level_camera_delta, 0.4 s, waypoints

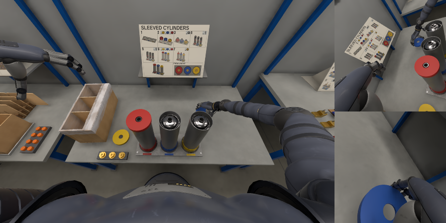R 275 720 487, 0 100 1, -61 0 79, 96, tips 15 -23 117, 22 107 124, 4 106 125, -12 102 122, -28 99 105. L -331 229 257, 0 100 0, -71 0 -71, 96, tips 15 32 111, 21 -124 111, 4 -125 113, -13 -126 109, -30 -121 88. Base. Head 0 55. Camera 1506, 0 82 57, 100 0 0

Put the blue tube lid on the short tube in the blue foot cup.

R499401499500477501500t497506501i499489503m500493501r500497501l500501500 L500500500t500500500i500501500m500500500l500500500 B500500500
